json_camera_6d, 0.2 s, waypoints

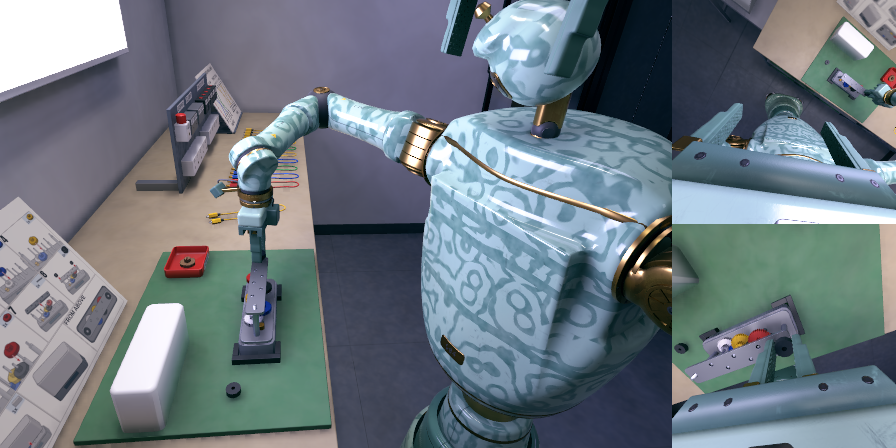R -166 61 903, -4 88 48, 7 -48 88, 23. L 140 -148 356, -19 89 41, -44 -45 78, 110. Base. Camera 631, 4 -88 -48
{"right": {"position": [-0.166, 0.061, 0.903], "rotation": [-0.996, -0.072, 0.043, 0.073, -0.477, 0.876], "gripper": 0.023}, "left": {"position": [0.140, -0.148, 0.356], "rotation": [-0.876, 0.030, -0.482, -0.442, -0.448, 0.777], "gripper": 0.110}, "base": [0.000, 0.000, 0.000]}

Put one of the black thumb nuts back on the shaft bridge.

{"right": {"position": [-0.165, 0.063, 0.903], "rotation": [-0.996, -0.072, 0.043, 0.072, -0.477, 0.876], "gripper": 0.014}, "left": {"position": [0.140, -0.148, 0.356], "rotation": [-0.876, 0.029, -0.482, -0.442, -0.448, 0.777], "gripper": 0.110}, "base": [0.000, 0.000, 0.000]}
